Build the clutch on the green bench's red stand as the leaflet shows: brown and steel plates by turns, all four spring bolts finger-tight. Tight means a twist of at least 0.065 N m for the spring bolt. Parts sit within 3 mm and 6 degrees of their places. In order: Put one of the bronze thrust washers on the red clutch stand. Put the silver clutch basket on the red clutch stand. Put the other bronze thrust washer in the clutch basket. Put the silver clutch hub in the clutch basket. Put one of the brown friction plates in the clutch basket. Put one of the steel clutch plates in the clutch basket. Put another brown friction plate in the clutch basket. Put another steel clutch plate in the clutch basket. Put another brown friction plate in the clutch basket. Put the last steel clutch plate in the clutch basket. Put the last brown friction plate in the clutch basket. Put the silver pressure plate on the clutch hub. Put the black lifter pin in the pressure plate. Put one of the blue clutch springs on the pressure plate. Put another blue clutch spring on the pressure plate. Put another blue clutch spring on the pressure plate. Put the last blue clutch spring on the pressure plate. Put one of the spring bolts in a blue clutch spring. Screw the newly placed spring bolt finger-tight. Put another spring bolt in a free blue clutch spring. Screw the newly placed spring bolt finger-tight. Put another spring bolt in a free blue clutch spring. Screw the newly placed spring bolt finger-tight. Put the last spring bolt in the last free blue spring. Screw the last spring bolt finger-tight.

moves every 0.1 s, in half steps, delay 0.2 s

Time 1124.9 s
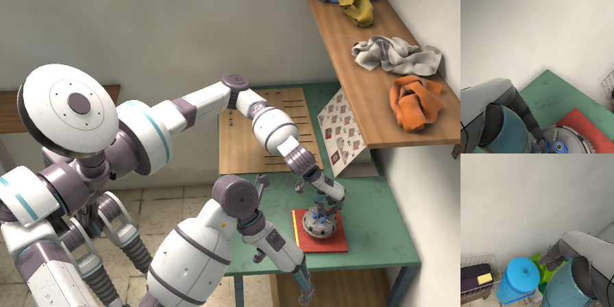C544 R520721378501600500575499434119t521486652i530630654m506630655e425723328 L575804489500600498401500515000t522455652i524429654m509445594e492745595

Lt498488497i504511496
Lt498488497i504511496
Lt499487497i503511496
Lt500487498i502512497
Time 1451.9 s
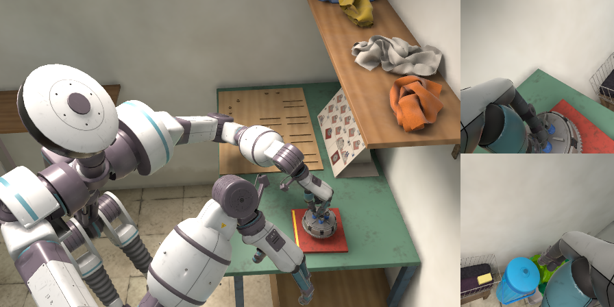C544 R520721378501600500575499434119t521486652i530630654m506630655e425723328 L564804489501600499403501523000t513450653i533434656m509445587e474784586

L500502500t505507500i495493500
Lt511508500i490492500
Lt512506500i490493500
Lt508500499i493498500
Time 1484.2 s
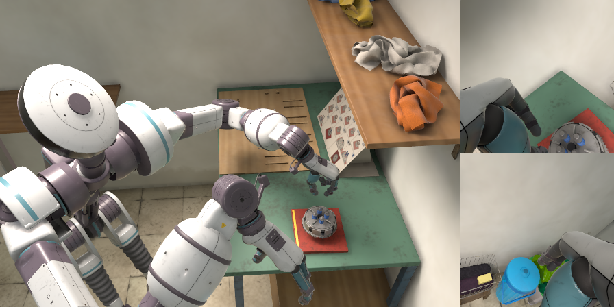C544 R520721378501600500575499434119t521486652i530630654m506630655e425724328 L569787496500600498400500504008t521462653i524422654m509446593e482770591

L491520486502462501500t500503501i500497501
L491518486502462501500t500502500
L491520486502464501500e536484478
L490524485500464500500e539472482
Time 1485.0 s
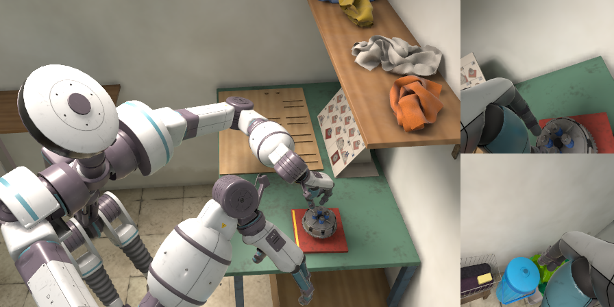C544 R520721378501600500575499434119t521486652i530630654m506630655e425724328 L565796491500600498412499453008t521462653i523422655m509446592e495764584

L497518496499494502500e512480499
Le505486503
hold
hold
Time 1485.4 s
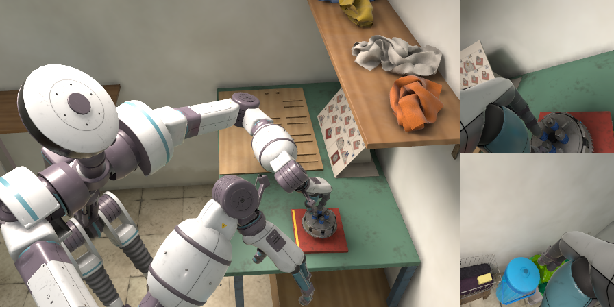C544 R520721378501600500575499434119t521486652i530630654m506630655e425723328 L564801489500600499417499444008t521462653i523422655m509446592e501758582

hold
hold
L499508497501502498500e502492501
L500514496t500496499i500505499e505482503
L500516496t500499500i500501500e507478504
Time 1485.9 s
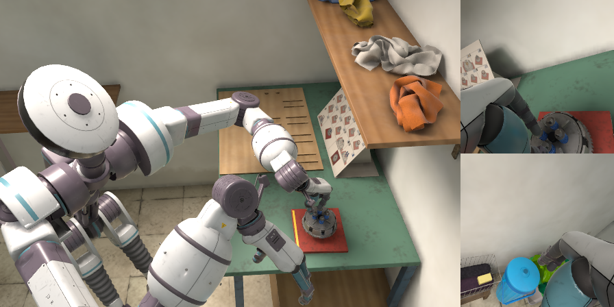C544 R520721378501600500575499434119t521486652i530630654m506630655e425724328 L564800489500600498417499444008t521462653i523422655m509446592e501758582

L501514498t500498500i500502500e506478505
L500512500t500492498i501507498m500500497
L500508500t500499500i500500501m500500501
L500506500t500497499i500503499m500500499
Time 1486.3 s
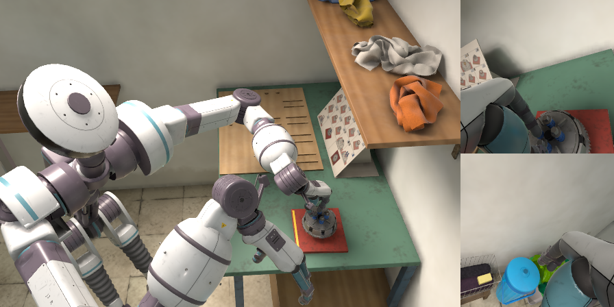C544 R520721378501600500575499434119t521486652i530630654m506630655e425723328 L564803489500600499417500445005t522460653i524424655m509446592e502754583

Lt500497499i500503499m500500496
Lt500498500i500503499m500500496
Lt500498500i500502500m500500496
Lm500500497
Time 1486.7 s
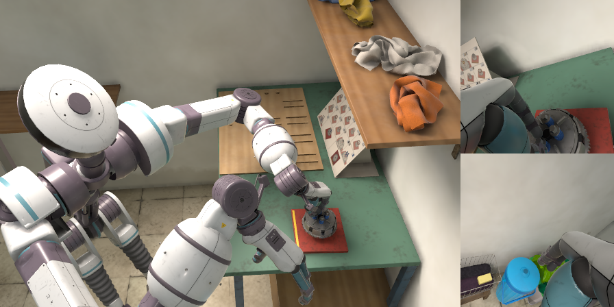C544 R520721378501600500575499434119t521486652i530630654m506630655e425723328 L564805489500600499417500444000t522457652i524428654m509446590e502754583

Lt500497499i500503499m500500498
hold
Lm500500501
hold
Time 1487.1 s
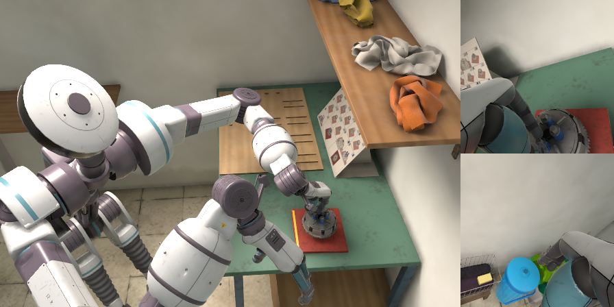C544 R520721378501600500575499434119t521486652i530630654m506630655e425723328 L564805489500600499417500444000t522456652i524428654m509446586e502754583

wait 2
L500500500
Lm500500501
hold
Lt501496499i501504499
Lt501495499i501505499m500500499
Lt501494499i501506499
Lt501493498i501507498
Lt501492498i501508498m500500499
Lt500491497i501509497m500500499
Lt501490497
Lt501489497i502510497m500500499
Lt501488497i502511496m500500499
Lt501487496i502512496
Lt501486495i502514495m500500499
Lt501485495m500500499
Lt502484495i503515495
Li503516494m500500499
Lt502483494i503517493m500500499
Lt502482494i503518493
Lt502481493i503519493m500500499
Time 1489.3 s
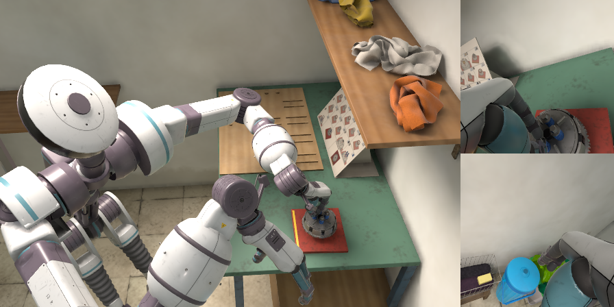C544 R520721378501600500575499434119t521486652i530630654m506630655e425723328 L564804489501600499417500444000t522455652i525430654m509445584e502754583

hold
Lt502479492i503520492m500500498
Lt502478492i503521491
hold
Lt503476491i504523490m500499499
hold
Lt503475490i505524490m500499499
Lt503474489i505525489m500500499
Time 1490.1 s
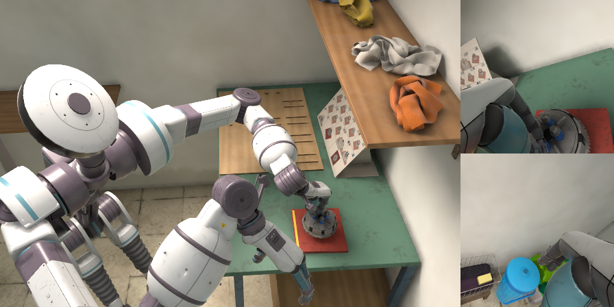C544 R520721378501600500575499434119t521486652i530630654m506630655e425723328 L564804489501600499417500444000t522454652i524430654m509444581e502754583

L500502500500504500500
L500502500500512500500t503472489i505526488m500500499
L500502500500520500500
L500502500500526500500
L500502500500526500500
L501502498499526502500
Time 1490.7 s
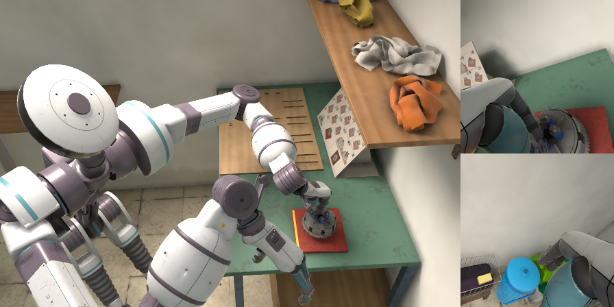C544 R520721378501600500575499434119t521486652i530630654m506630655e425723328 L564804489501600499413500450000t522454652i525430654m509444580e501750585

L501502498497526501500
L501502498498518499500
Lt503472488i504528488m500500499
L501502503
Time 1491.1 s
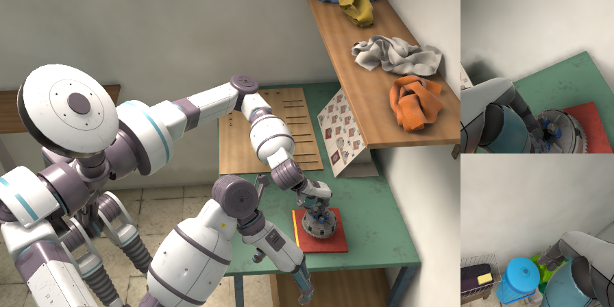C544 R520721378501600500575499434119t521486652i530630654m506630655e425723328 L564804488500600499406500467000t522453652i525431654m509444580e500742589

hold
L500500500
hold
hold
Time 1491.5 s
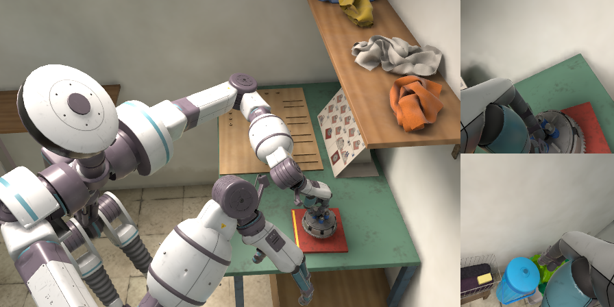C544 R520721378501600500575499434119t521486652i530630654m506630655e425723328 L564804488501600499405501470000t522452652i527433654m509444579e499742590

L501502503
Lt503477490i502522489
Lt501490497i500509496
Lt500501500i500499500
hold
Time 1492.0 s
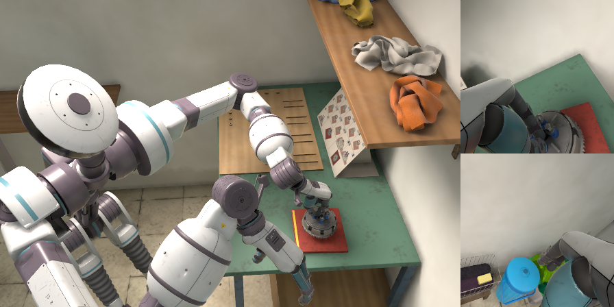C544 R520721378501600500575499434119t521486652i530630654m506630655e425723328 L564804488501600499405501470000t523451652i527433654m509444579e499741590

Lt500501500i500499500
Li500499500
Lt500502500i500497500
Lt500503499i500496500
Lt500504499i500495500
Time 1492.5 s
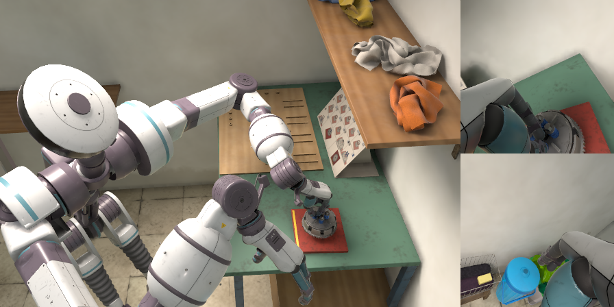C544 R520721378501600500575499434119t521486652i530630654m506630655e425723328 L564804488501600499405501470000t522454652i527432654m509444579e499742590

hold
Lt500502500i499495500m500501502
L501498503t500502501i498497500m500501507
L500498504t499503502i497496501m500502509
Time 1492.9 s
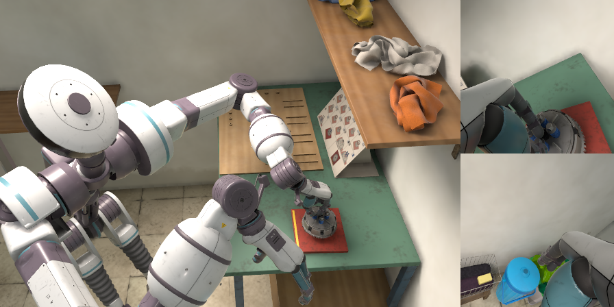C544 R520721378501600500575499434119t521486652i530630654m506630655e425723328 L564804488501600499405501470002t522458651i527427654m509444579e499742590

L500492504t499503502m500501509
L499488502t499503501i498498501m500500507
L500482500t500502500i499499500m500500503
L500482500m500499503
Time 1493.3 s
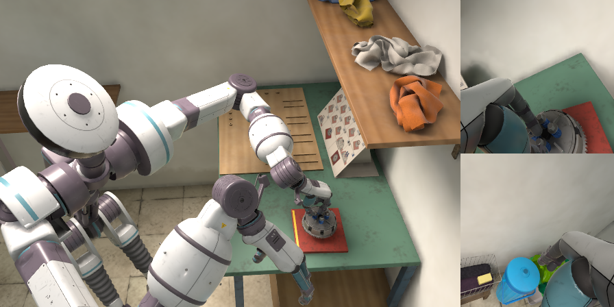C544 R520721378501600500575499434119t521486652i530630654m506630655e425723328 L564804489501600499405501470006t522461653i524422655m509446588e498742591

L501486498
hold
L500500500
hold
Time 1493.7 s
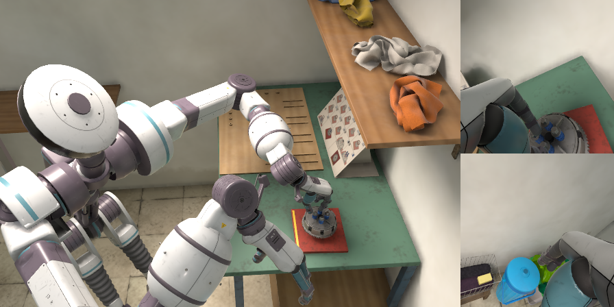C544 R520721378501600500575499434119t521486652i530630654m506630655e425723328 L564800489501600499405501470009t521463653i523421655m509446592e498742591

hold
L500504500499488502500t500498500i500502500
L500508500499474502500t500496499i500504499
L501508503499468502500t500498500i500502500
L501508503501468503500t500497499i500504499e516538474
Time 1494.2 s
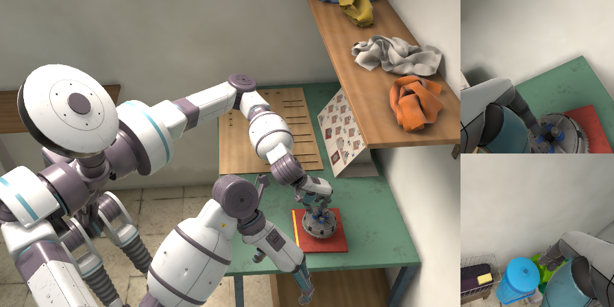C544 R520721378501600500575499434119t521486652i530630654m506630655e425723328 L564801489501600498405500467009t521463653i523421655m509445593e499741590

L499510502501476503500t500501501i500500501e508552477
L500512500t500499500i500502500
L499514502t500494499i501506498m500500497
L500510500t500500501i500498500m499500500
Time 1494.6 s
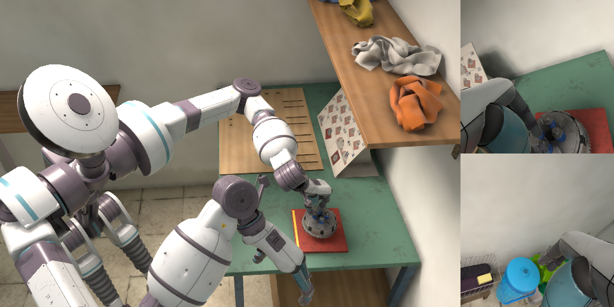C544 R520721378501600500575499434119t521486652i530630654m506630655e425724328 L564802489500600498414498448004t522460653i524425655m509445593e503745586

L498506499t500501501
Lt500503501m500500502
L500502500i499496501
Lt500498500
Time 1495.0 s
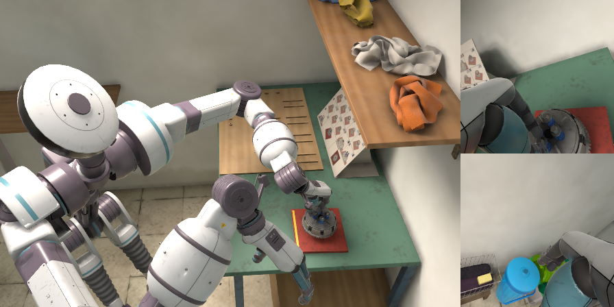C544 R520721378501600500575499434119t521486652i530630654m506630655e425723328 L564804489499600498415499447003t521459653i524426654m508445592e503747585

Lt500494500i500502501
Lt500493500i500503501
Lt500494499i500499500
Lt500493498i501506498m500500499
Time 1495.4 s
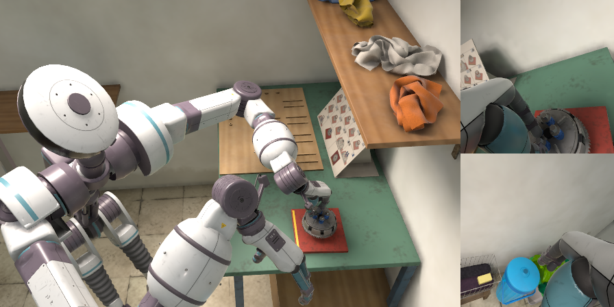C544 R520721378501600500575499434119t521486652i530630654m506630655e425724328 L564804489500600498415499447002t521458654i524425655m509445593e503747585

Li501507498m500500498
Lm500500497
Lt501493498m500500497
Lt501491497i501507498m500500497
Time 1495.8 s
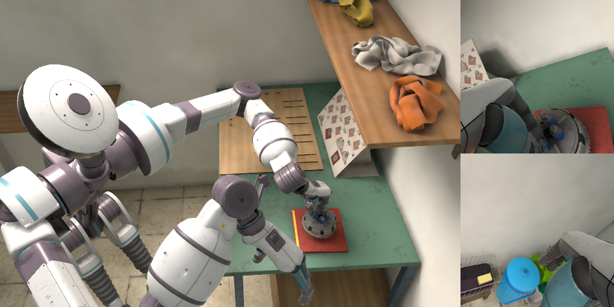C544 R520721378501600500575499434119t521486652i530630654m506630655e425724328 L564804489499600498415499447000t521455654i524428655m509445592e503747585

Lt501490497i501508498
Lt501489497m500500498
Li502510497
Lt501488496m500500498
Lt501487496i502511496
Lt501486496i502512496
Lt501485495i502513495m500500499
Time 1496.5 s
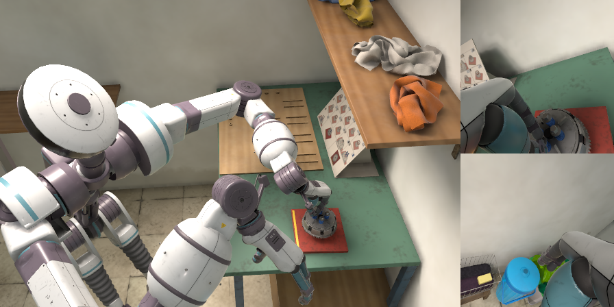C544 R520721378501600500575499434119t521486652i530630654m506630655e425724328 L564804489500600498415499447000t522455653i525429655m509445587e503747585

hold
Lt501483494i502514495m500500498
Lt501482494i502515495
Lt502481493i503516494m500500498
Li503517493
Lt502480493i503518493
L500502500500500500500t502479493i503519493m500500499
Lt502478492
Lt503477492i504520492m500500498
Lt503477491i504521491
Lt503476491i504522491
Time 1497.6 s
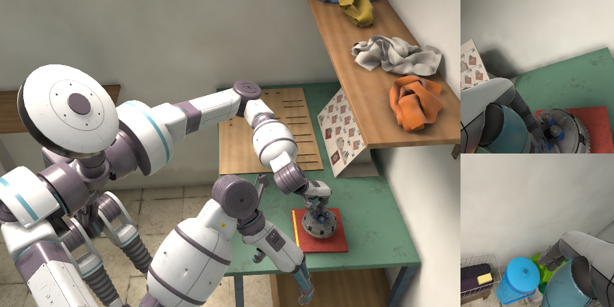C544 R520721378501600500575499434119t521486652i530630654m506630655e425724328 L564804489500600498415499447000t522454653i525429655m509445583e503747585

Lt502475490i503523490
hold
Lt503473489i503525489m500500499
hold
Lt504471488i505526488m500499499
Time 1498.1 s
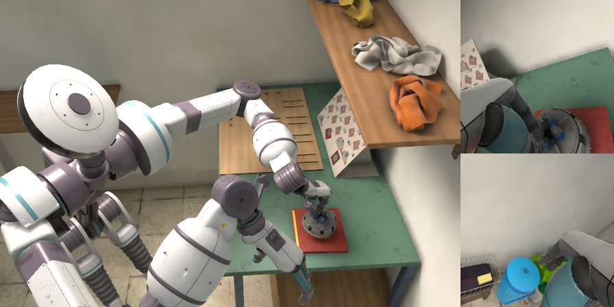C544 R520721378501600500575499434119t521486652i530630654m506630655e425724328 L564804489500600498415499447000t522454653i524430654m509445582e503747585

L503502499500504500500
L503502499500512500500t503470487i503528487m500499499
L500502500500514500500t504469486m500500499
hold
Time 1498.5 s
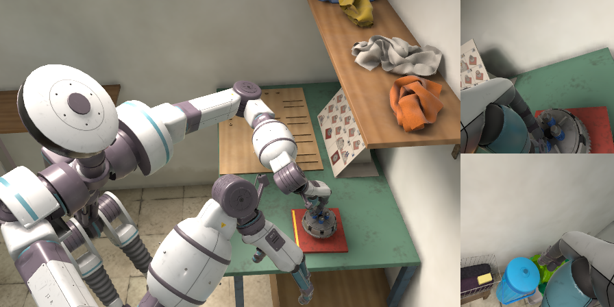C544 R520721378501600500575499434119t521486652i530630654m506630655e425724328 L564804489500600499415499448000t522454653i524430654m509444580e503747585

hold
L503502499
hold
hold
